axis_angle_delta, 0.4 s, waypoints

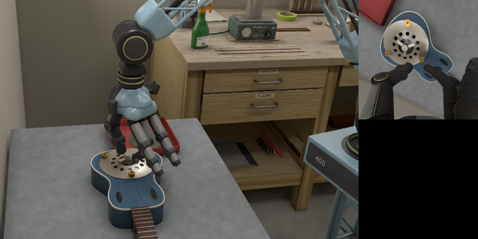R 615 -254 133, 1 0 -100, -41 91 0, 26, tips 0 -26 176, 30 123 159, 0 24 178, -30 122 159. Camera 1017 730 780, -42 -78 -46, -89 45 7

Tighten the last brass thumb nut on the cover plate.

position: -0.2 1.1 -1.5; rotation: -0.01 0.00 1.00 29.8; gripper: 2.7; thumb: 0.0 -0.1 0.0; index: 0.0 0.3 -0.3; middle: 0.0 0.0 0.0; ring: 0.0 0.4 -0.4
